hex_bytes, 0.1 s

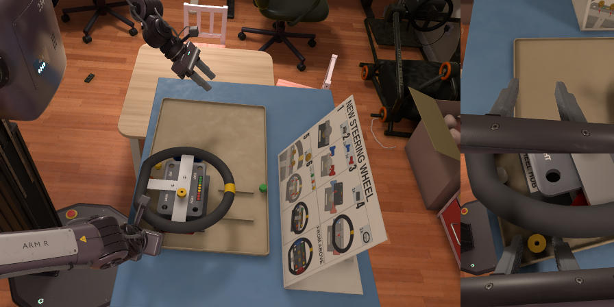R -133 893 495, 13 82 56, 97 0 -23, 39. L -4 787 977, 74 66 -14, -18 0 -98, 48. Base. Camera 919, 6 75 66, 100 -8 0

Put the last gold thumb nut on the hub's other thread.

800800800800800800A6180080080080080080090A800800800
